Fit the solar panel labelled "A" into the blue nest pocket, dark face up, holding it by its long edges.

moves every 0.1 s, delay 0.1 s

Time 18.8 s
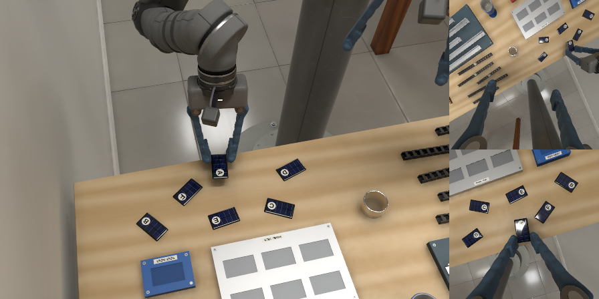C557 R498688363501596473400500497028e464671441 L563626368500600500412500547124e646562370

R495493449499527500500
R495494451499527500500
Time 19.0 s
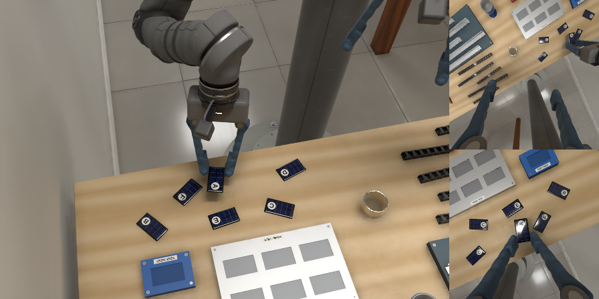C557 R497686355497596473401500510028e466670433 L563626368500600500412500547124e646562370

R495495453499527500500
R496496456499526500500
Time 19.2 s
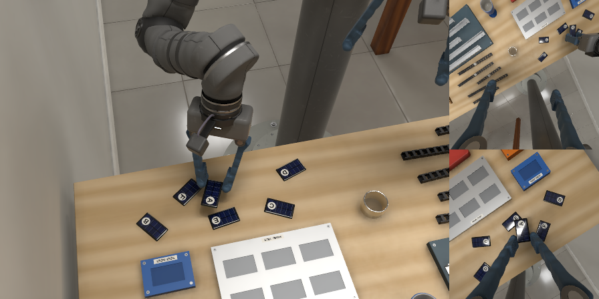C557 R496686347493596474403500525028e468668426 L563626368500600500412500547124e646562370

R496497458499526500500
R496497461499526500500
